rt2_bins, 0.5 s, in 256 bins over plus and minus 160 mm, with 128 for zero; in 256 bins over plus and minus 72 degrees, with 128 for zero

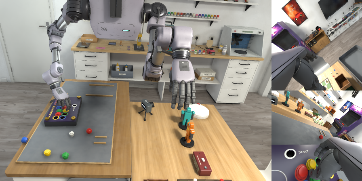R 117 -322 965, 4 2 -100, 62 78 4, 41, tips 15 19 124, 23 75 125, 5 75 125, -11 40 66, -27 38 59. L 589 256 1362, 0 0 -100, -100 0 0, 96, tips 15 12 123, 26 -105 124, 5 -106 125, -16 -106 122, -40 -102 103. Base. Camera 1207 87 1723, -87 4 -48, 1 100 7

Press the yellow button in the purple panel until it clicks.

0 143 146 123 126 132 128 146 128 128 128 128 128 128 128 128 128 128 128 128 128 128 128 128 128 128 128 128 128 0 128 128 128 128 128 128 128 128 128 128 128 128 128 128 128 128 128 128
